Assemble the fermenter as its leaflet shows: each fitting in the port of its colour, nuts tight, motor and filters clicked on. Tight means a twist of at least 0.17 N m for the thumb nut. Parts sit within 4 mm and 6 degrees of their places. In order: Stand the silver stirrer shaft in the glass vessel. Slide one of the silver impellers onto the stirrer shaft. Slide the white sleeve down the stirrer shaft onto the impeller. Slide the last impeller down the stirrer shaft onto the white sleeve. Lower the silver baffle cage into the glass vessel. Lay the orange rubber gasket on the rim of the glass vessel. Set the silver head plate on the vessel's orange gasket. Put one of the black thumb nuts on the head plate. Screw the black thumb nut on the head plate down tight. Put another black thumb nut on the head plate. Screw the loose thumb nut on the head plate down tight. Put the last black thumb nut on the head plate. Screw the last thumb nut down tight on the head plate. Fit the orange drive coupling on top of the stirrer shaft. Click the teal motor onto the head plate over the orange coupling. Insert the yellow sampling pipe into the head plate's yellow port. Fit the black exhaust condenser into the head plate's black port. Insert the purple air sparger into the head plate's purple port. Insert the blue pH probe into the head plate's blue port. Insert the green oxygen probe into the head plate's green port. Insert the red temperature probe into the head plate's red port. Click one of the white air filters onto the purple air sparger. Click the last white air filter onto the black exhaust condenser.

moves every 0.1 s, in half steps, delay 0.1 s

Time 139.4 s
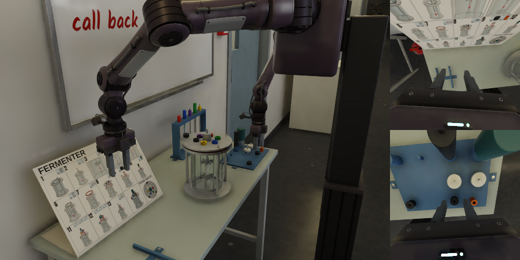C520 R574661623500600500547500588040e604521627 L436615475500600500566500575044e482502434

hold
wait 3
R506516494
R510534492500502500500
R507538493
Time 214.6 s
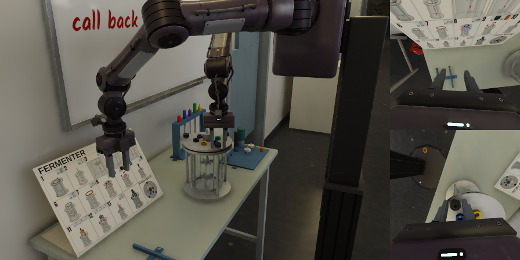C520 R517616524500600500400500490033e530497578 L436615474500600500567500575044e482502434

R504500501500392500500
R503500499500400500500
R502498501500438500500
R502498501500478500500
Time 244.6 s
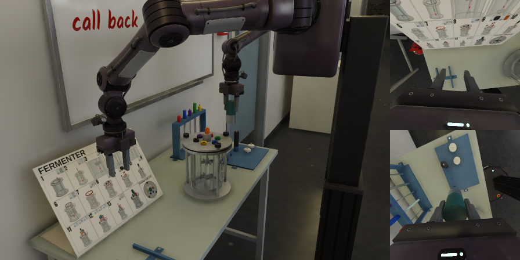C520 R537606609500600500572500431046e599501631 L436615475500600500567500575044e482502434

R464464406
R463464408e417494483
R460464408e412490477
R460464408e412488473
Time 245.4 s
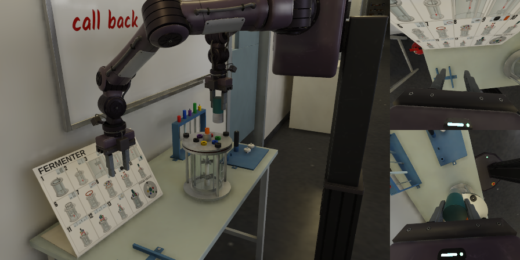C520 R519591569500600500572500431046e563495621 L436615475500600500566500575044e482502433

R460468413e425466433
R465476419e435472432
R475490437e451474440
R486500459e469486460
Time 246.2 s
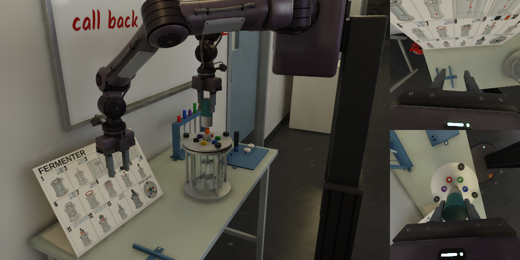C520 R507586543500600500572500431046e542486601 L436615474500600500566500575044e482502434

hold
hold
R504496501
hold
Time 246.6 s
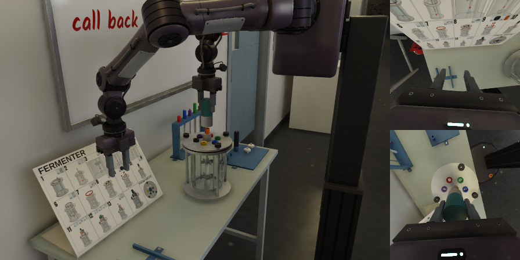C520 R507586543500600500572500431046e542486601 L436615474500600500567500575044e482502434

R505496503
hold
hold
hold
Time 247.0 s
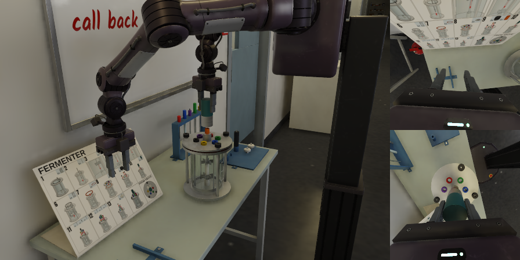C520 R507586544500600500572500431046e542486601 L436615474500600500566500575044e482502433

hold
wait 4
R505496503
hold
hold
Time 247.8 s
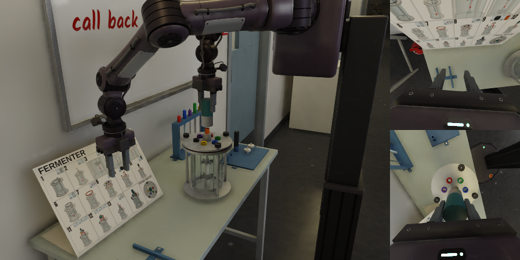C520 R507586544500600500572500431046e543486601 L436615474500600500566500575044e482502434

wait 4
R504506501
R504516501
R503520502501500503500
R503518502
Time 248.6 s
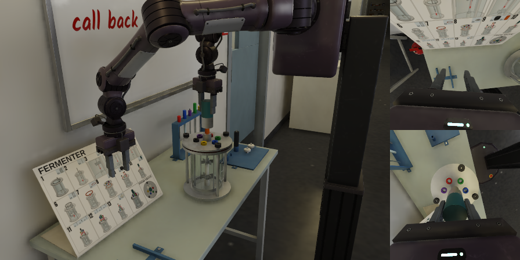C520 R508588544500600500572500431046e542488601 L436615474500600500566500575044e482502434

R504522501
R504526501
R504524501
R502520501
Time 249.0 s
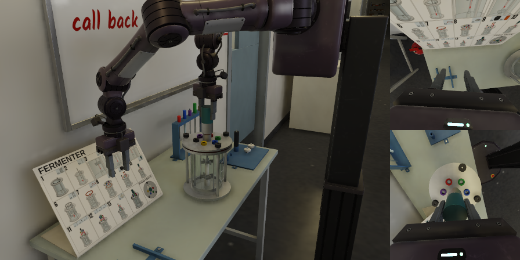C520 R508595544499600500572501431046e541491601 L436615474500600500566500575044e482502434

R503512502
hold
hold
R504502501500500500500
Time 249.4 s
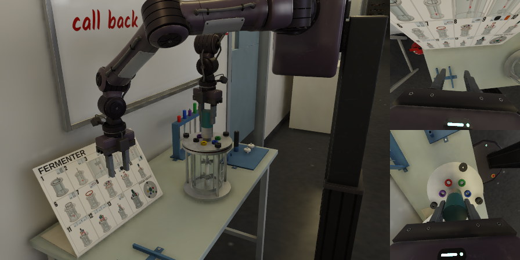C520 R508598544499600500572501431046e541493600 L436615474500600500566500575044e482502434

R503510502
R503514502
R503518502e494506491
R503520502
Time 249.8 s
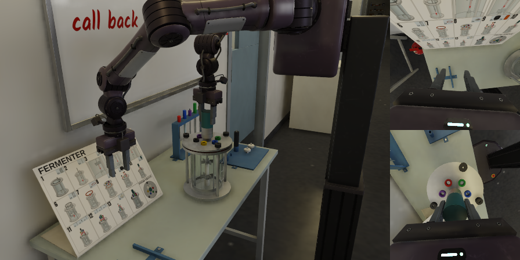C520 R507598544499600500572501431046e541494600 L436615474500600500566500575044e482502434

R503516502
R505510503
R505500503
R505494503
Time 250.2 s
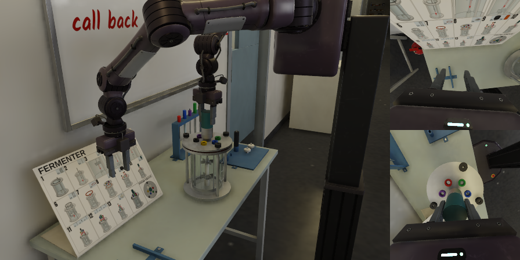C520 R507599544500600500572500431046e541493600 L436615474500600500567500575044e482502434

R506490502
R506488502
hold
hold
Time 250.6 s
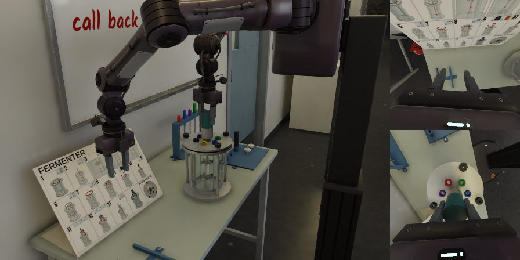C520 R507599544500600500572500431046e541493600 L436615474500600500566500575044e482502434

hold
R504494501
hold
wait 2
R504496501
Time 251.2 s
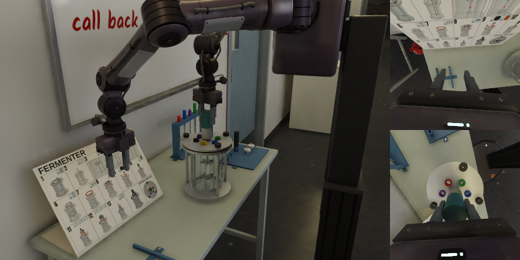C520 R507599544500600500572500431046e541493600 L436615474500600500566500575044e482502434

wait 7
R504498501500500500512
R504496501
R504492501
hold
R503494502
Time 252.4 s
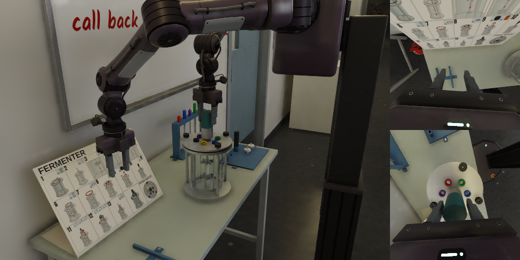C520 R507598544500600500572500431058e541493600 L436615474500600500566500575044e482502434

R503498502
hold
hold
hold
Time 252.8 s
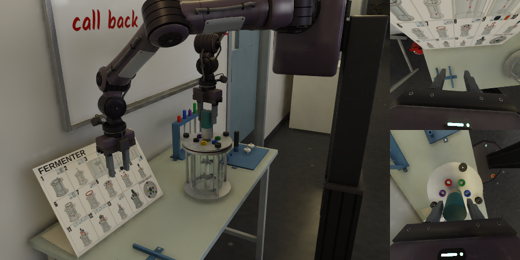C520 R507597544500600500572500431058e541493600 L436615474500600500566500575044e482502434

R504470501
R504442505500498500500
R506436523500492500500
R510446543500482500476
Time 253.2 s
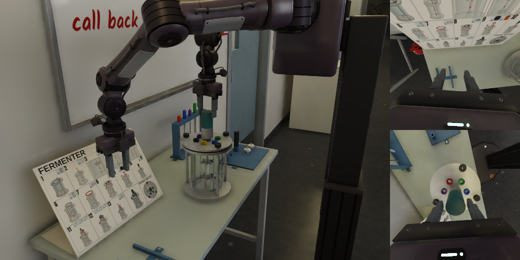C520 R508589545500600500573500432058e542489601 L436615474500600500567500575044e482502434

R514472565500474500500
R515498578500468500500e544482542
R517510582500466500500e543486536
R517512582500466500500
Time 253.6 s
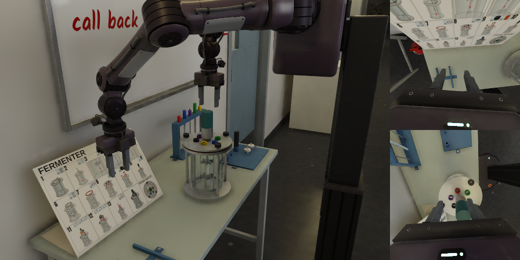C520 R510585560500600500586500449056e551483610 L436615475500600500566500575044e482502434

R520516578500464500500
R521516577500464500500
R521516579502466501500
R521516579502466501500
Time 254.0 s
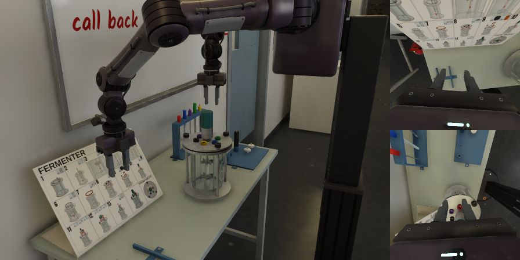C520 R514589577500600499597500474034e562482618 L436615474500600500566500575044e482502434

R522516578500466500500e544510525
R522514578500466500500e550528529
R526516580502464501500e554528527
R529518579502464501500e547526520
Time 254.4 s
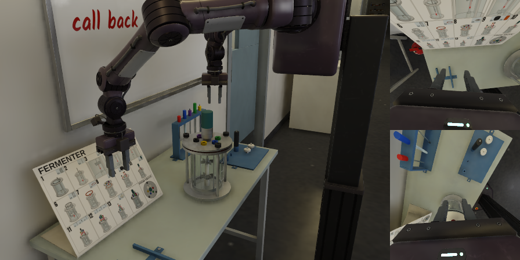C520 R518592595500600499600500500034e574485625 L436615475500600500566500575044e482502434

R527516578500466500500e547526517
R530516581500466500500e544518513
R532518582502464501500e545522511
R532516582502464501500
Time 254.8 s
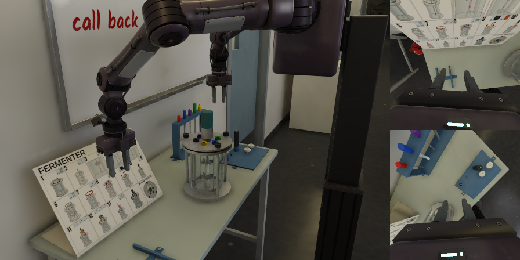C520 R524597613500600500596500527034e586490629 L436615475500600500566500575044e482502434

R538518583501464498500e534518506
R540518584500466500500e537520506
R544520582500468500500e529512503
R541516576502468501500
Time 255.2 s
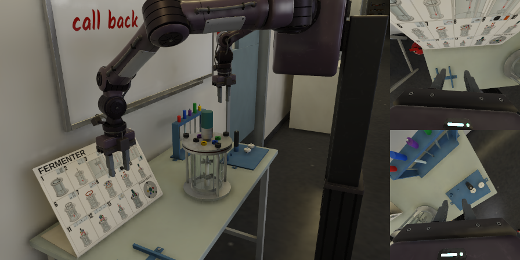C520 R532601632500600499586500551034e596494631 L436615475500600500566500575044e482502434

R530510559502476501500
R525508538500484500500e507514500
R514504519
hold
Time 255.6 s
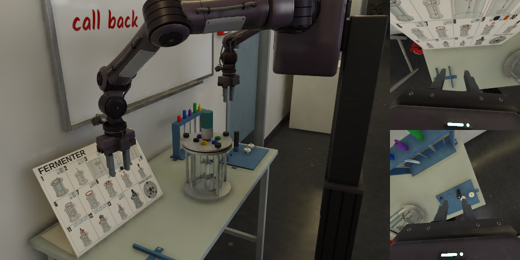C520 R539604644500600499576501565034e602496631 L436615475500600500567500575044e482502434

hold
hold
hold
hold
R501498496
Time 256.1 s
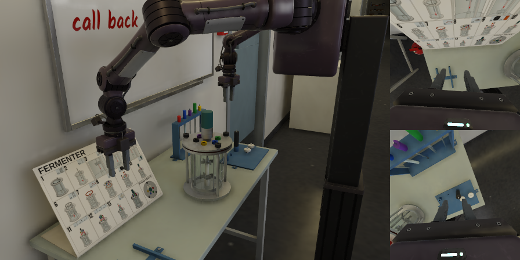C520 R539604644500600500576500565034e602497631 L436615475500600500566500575044e482502434

R499498494
hold
hold
hold
B500498504
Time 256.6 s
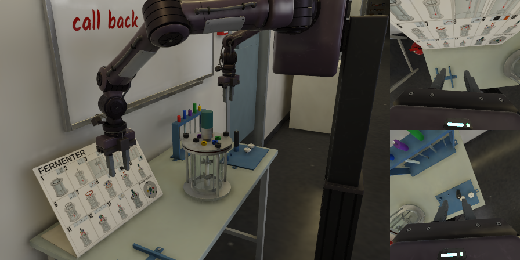C520 R538604643500600500576500565034e602497631 L436615475500600500566500575044e482502434

B500491516
B500482534
B500473549
R505500504500498500500 B500468558
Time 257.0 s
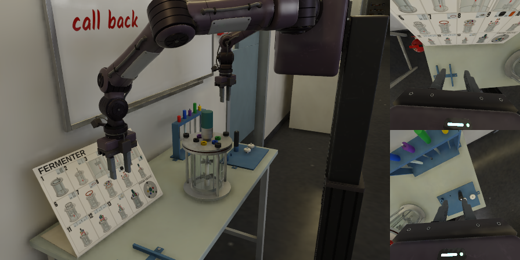C520 R532604643500600500573500568034e597497635 L439615469500600500562500578044e487502432

B501467560
B501470555
B500476543
B500486527
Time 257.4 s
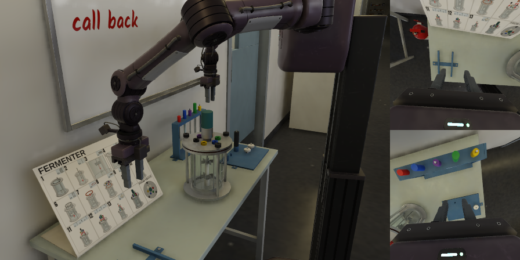C520 R513604644500600500559500581034e577497646 L452615457500600500548500588044e506502427

hold
hold
hold
hold
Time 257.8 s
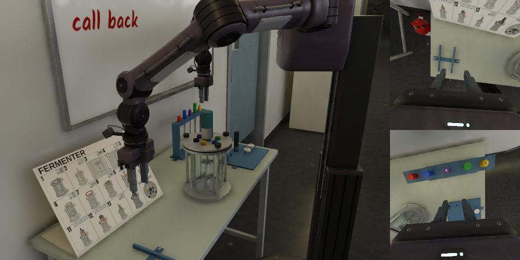C520 R507604643500600500555500583034e572496649 L455615453500600500544500590044e511502426

hold
hold
hold
hold
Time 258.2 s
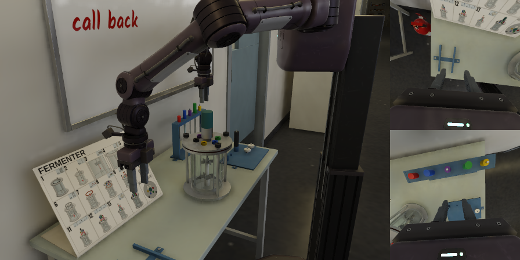C520 R508604643500600500555500583034e572497648 L455615453500600500544500590044e511502426

hold
R495502522503498503500
R488508554505496506500
R485514578505494509500
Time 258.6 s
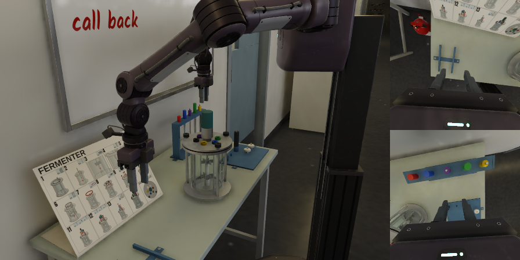C520 R507604645499600501555500584034e572497649 L455615453500600500544500590044e511502426

R485516591506492510500
R488516591506492510500
R492514583506494510500
R496510564505494509500
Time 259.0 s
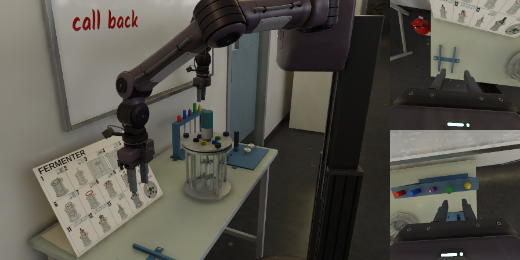C520 R503608664492600504550500587034e571499648 L455615453500600500544500590044e511502426

R499504543
R501500520503498503500
hold
hold
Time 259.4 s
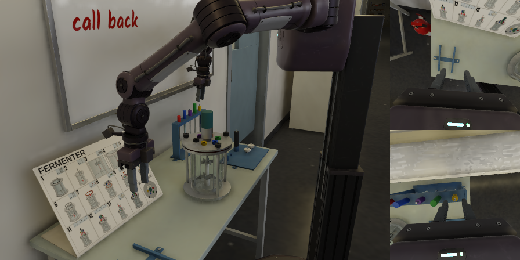C520 R502610675488599506547500588034e571500648 L455615453500600500544500590044e511502426

hold
hold
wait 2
R500514497
R499532496500502500500
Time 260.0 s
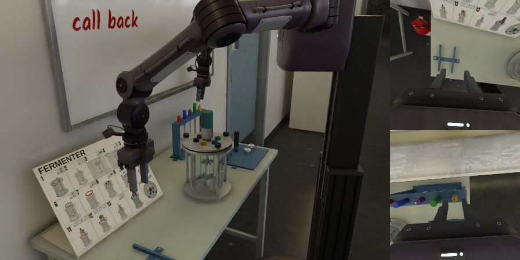C520 R502610675488599507547500588034e571500648 L455615453500600500544500590044e511502426

R500542494
R500544497
R503538497
R503528497
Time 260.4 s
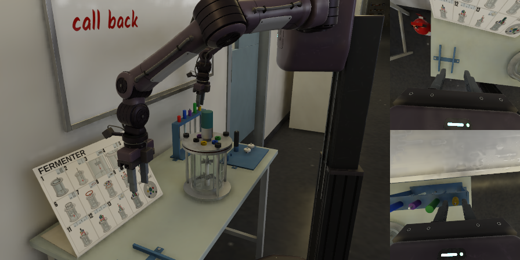C520 R502619675488599506548500588034e567504646 L455615453500600500544500590044e511502426

R503512497
R503500497
hold
R503498500500500500467
